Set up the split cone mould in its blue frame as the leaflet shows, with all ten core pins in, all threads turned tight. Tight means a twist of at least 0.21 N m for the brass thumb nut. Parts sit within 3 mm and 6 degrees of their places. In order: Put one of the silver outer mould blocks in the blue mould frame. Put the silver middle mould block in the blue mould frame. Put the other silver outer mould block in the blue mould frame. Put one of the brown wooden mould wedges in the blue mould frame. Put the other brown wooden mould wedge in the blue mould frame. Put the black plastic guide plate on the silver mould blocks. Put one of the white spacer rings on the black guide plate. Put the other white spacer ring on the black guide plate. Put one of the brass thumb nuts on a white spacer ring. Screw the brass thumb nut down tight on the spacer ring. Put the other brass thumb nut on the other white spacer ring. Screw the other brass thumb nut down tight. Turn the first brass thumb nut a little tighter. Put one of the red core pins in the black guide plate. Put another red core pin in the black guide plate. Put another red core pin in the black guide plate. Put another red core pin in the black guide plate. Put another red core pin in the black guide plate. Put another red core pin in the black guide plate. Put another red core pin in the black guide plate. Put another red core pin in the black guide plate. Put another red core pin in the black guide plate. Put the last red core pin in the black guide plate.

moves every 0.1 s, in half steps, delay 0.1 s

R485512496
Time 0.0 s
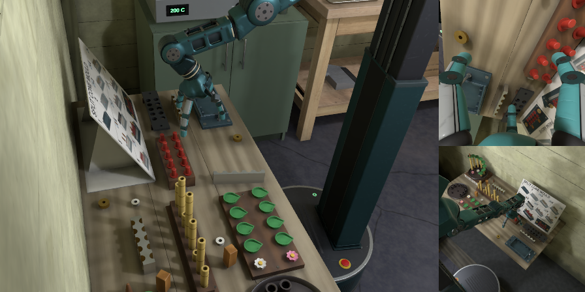C539 R493701526500600500401500484148t500416653i573542653m427542653e530617540

hold
hold
hold
R485510496
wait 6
R481512496498494501500
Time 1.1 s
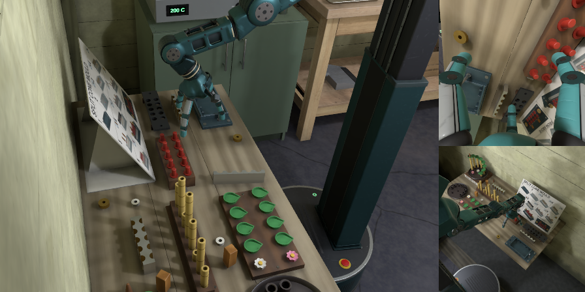C539 R493702526499600500401499484148t500416653i573542653m427542653e530617540

R473516499496486505500
R465520502494478509500
R462524505492468513500
R457524508493460515500
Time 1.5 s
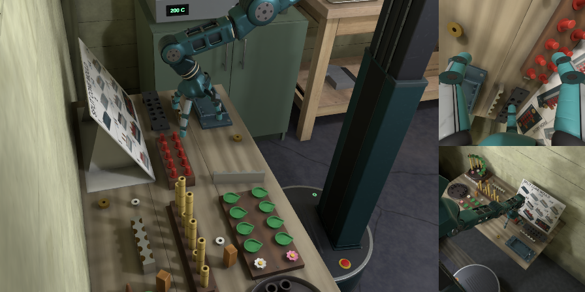C539 R489703527495600496405494471148t500416653i573542653m427542653e531619541

R458522512493452515500
R458520517496446515500
R463520521499440513500
R468516524502436510500
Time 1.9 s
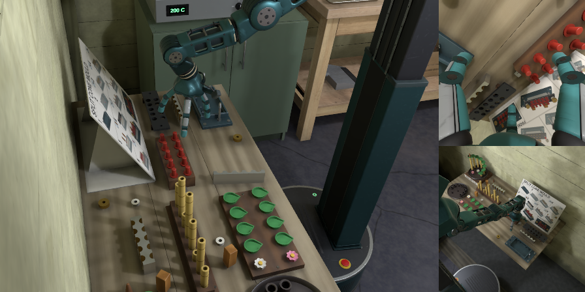C539 R483706530487598487424482438148t500416653i573542653m427542653e534623543

R473514531506434508500
R482512537511436505500
R489508540514438500500
R492504542515444497500
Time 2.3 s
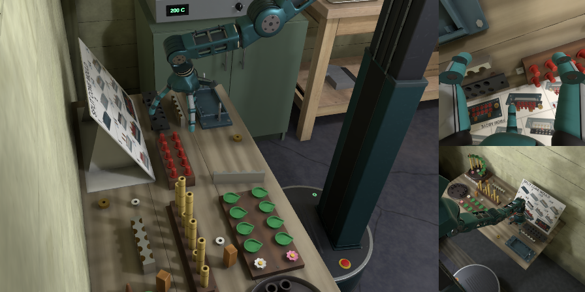C539 R479707538489598486464483408148t500416653i573542653m427542653e539630545

R494502541517452496500
R496502537518458495500
R494500531515468494500
R496500522512478496500
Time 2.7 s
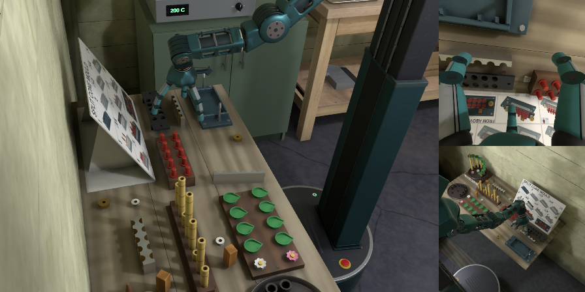C539 R480706547496600496498496400148t500416653i573542653m427542653e542633547

R494502512506488498500
R495506503
hold
R494508499500500500500
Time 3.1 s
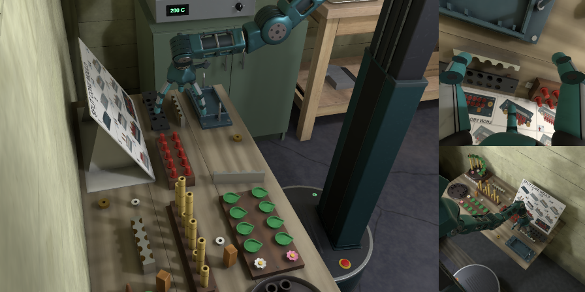C539 R480705550498600500506500400148t500416653i573542653m427542653e543634547

hold
Rt500503500i498499500m502499500
R493502505500494500500t500508500i493496500m507496500
R492500510502486499500t500512500i490494500m510494500
R490504514502480499500t500510500i491495500m509495500
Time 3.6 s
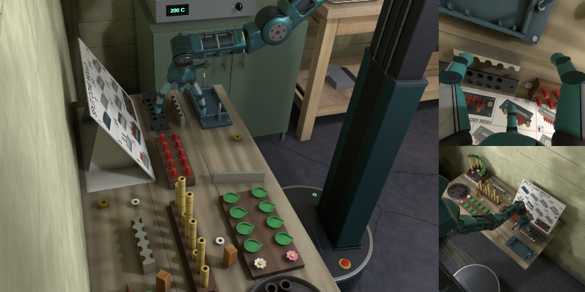C539 R480705551498600500510500400140t500422653i568539653m432539653e544635548

R487506516500476500500t500508500i491495500m509495500
R486506519500472500500t500505500i491495500m509495500
R486506519502468499500t500505500i491495500m509495500
R486506519502468499500t500506500i491495500m509495500
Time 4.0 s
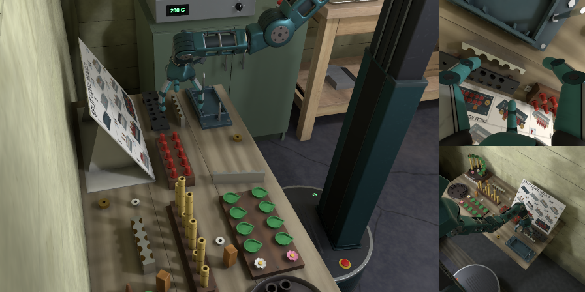C539 R478705555498600500529500404115t500433653i556532653m444532653e546638551

R486506519500468500500t500507500i491495500m509495500
R486504519500468500500t500508500i490494500m510494500
R486506519502468499500t500508500i490494500m510494500
R486506519500468500500t500508500i490494500m510494500
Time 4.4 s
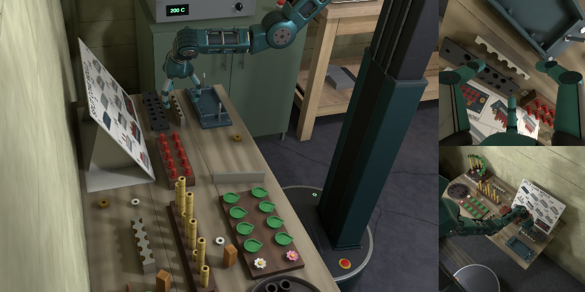C539 R477705559499600500552501415091t500442653i545526653m455526653e549640554

R488510518500470500500t500508500i490494500m510494500
R489514512500474500500t500508500i489494500m511494500
R491516508500478500500t500510500i489494500m511494500
R493516505500484500500t500512500i494496500m506496500
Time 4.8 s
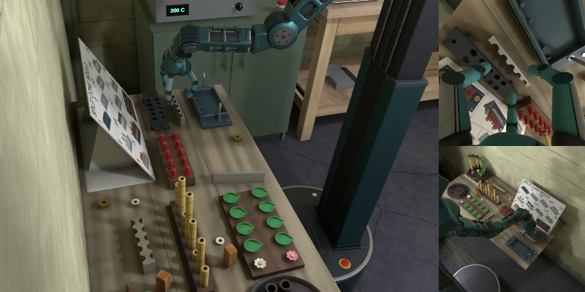C539 R475706563499600500569500428065t500452653i532519653m468519653e551642556

R494516502500490500500t500512500i495497500m505497500
Rt500513500i496498500m504498500
Rt500504499i494497498m506497498
R494504499500500500500t500511496i484491493m516491493
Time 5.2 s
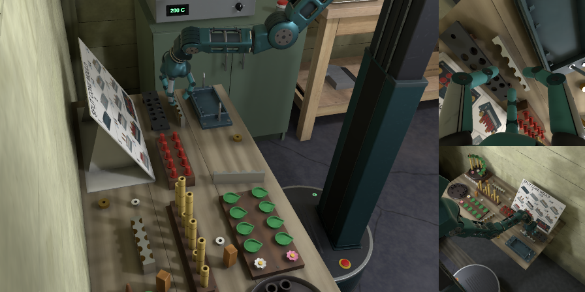C539 R475708563500600500574500433045t500468653i526515653m474515653e551642557

Rt500502500i499499500m501499500
R496508501t500508498i494496498m506496498
R496520501t500499502i508504503m492504503
R496534501t500499501
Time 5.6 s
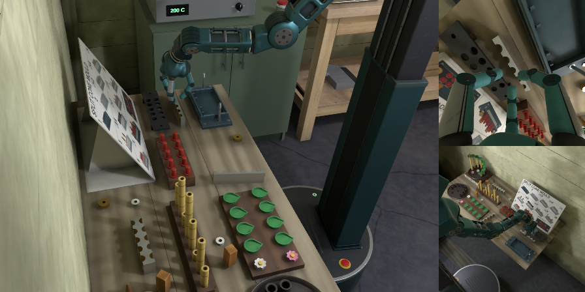C539 R475709564500600500574500433028t500474651i518510650m482510650e551642557

R494544499
R494544499
R494536499
R494528499
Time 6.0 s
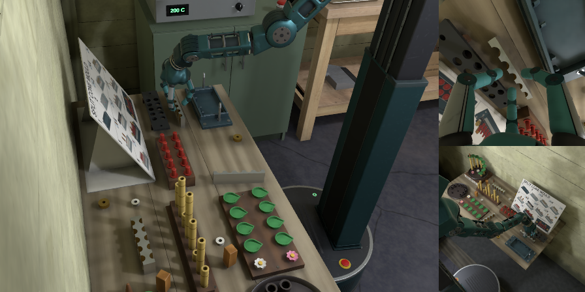C539 R475716564500600500574500433039t500472652i524514652m476514652e548640556

R494518499
hold
hold
hold
hold
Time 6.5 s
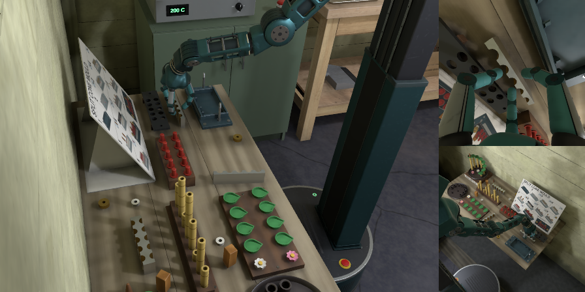C539 R475719563500600500574500433040t500472652i524514652m476514652e548640556

R493508500
R490512500
hold
R492508498
hold
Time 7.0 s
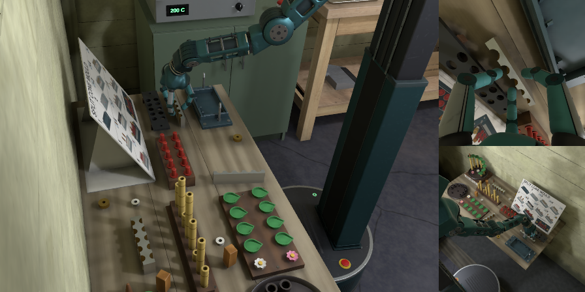C539 R474719563500600500574500433040t500472652i524514652m476514652e547639556

hold
Rt500501500i499499500m501499500
Rt500505500i496498500m504498500
hold
Rt500505500i496498500m504498500
Rt500505500i496498500m504498500
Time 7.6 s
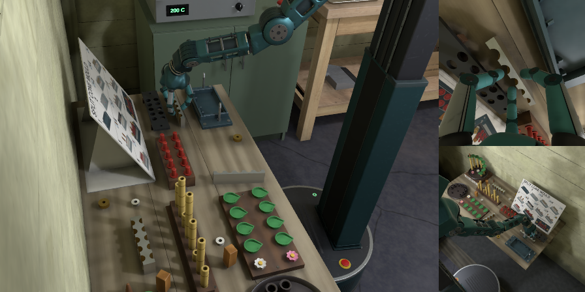C539 R474719563500600500574500433032t500476652i521512652m479512652e547639556

Rt500505500i500500501m504498500
Rt500505500i501500500m504498500
Rt500505500m504498500
R493508500t500505500m504498500
